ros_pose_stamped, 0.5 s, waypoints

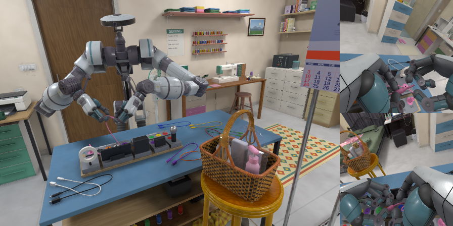R 641 -74 221, -20 69 -70, 97 7 -21, 9, tips 24 38 133, 26 79 135, 9 54 93. L 637 -46 197, -8 -79 -60, -97 -7 22, 0, tips 25 -44 134, 28 -68 135, 9 -56 79. Base. Camera 1613 89 576, -92 16 -35, 18 98 -4
right_pose: {position: {x: 0.6407, y: -0.0738, z: 0.2210}, orientation: {x: -0.658, y: -0.645, z: -0.183, w: 0.342}}
right_gripper: {position: 0.0086}
right_thumb: {thumb_x: 0.0241, thumb_y: 0.0376, thumb_z: 0.1329}
right_index: {index_x: 0.0264, index_y: 0.0793, index_z: 0.1353}
right_middle: {middle_x: 0.0087, middle_y: 0.0540, middle_z: 0.0930}
left_pose: {position: {x: 0.6375, y: -0.0463, z: 0.1970}, orientation: {x: 0.688, y: -0.573, z: 0.251, w: 0.369}}
left_gripper: {position: 0.0000}
left_thumb: {thumb_x: 0.0249, thumb_y: -0.0443, thumb_z: 0.1337}
left_index: {index_x: 0.0282, index_y: -0.0685, index_z: 0.1352}
left_middle: {middle_x: 0.0090, middle_y: -0.0561, middle_z: 0.0791}
base: {forward: 0.0000, left: 0.0000, turn_left: 0.000}

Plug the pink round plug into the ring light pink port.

right_pose: {position: {x: 0.6387, y: -0.0645, z: 0.2130}, orientation: {x: -0.660, y: -0.644, z: -0.184, w: 0.341}}
right_thumb: {thumb_x: 0.0241, thumb_y: 0.0377, thumb_z: 0.1329}
right_index: {index_x: 0.0270, index_y: 0.0790, index_z: 0.1350}
right_middle: {middle_x: 0.0087, middle_y: 0.0540, middle_z: 0.0931}
left_pose: {position: {x: 0.6375, y: -0.0462, z: 0.1976}, orientation: {x: 0.687, y: -0.575, z: 0.254, w: 0.364}}
left_gripper: {position: 0.0006}
left_thumb: {thumb_x: 0.0251, thumb_y: -0.0497, thumb_z: 0.1318}
left_index: {index_x: 0.0285, index_y: -0.0618, index_z: 0.1317}
left_middle: {middle_x: 0.0090, middle_y: -0.0552, middle_z: 0.0790}
base: {forward: -0.0004, left: 0.0000, turn_left: 0.000}
